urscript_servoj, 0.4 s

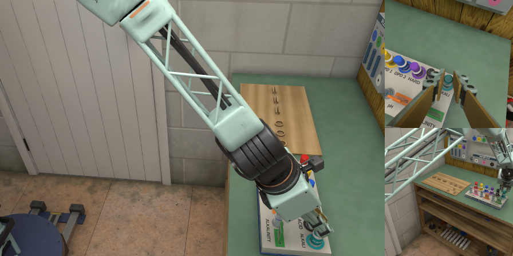R joints 12 62 77 61 17 -83, 1135 -138 106, 55 15 -82, 27 -96 0, 22. Torso joints 221. Camera 887 -667 821, -9 76 -64, 99 11 0
servoj([0.2041, 1.0888, 1.3437, 1.0691, 0.3037, -1.4452])
rq_move(224)
set_torso([0.221])

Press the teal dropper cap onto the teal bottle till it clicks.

servoj([0.2041, 1.0852, 1.3431, 1.0543, 0.3063, -1.4302])
rq_move(255)
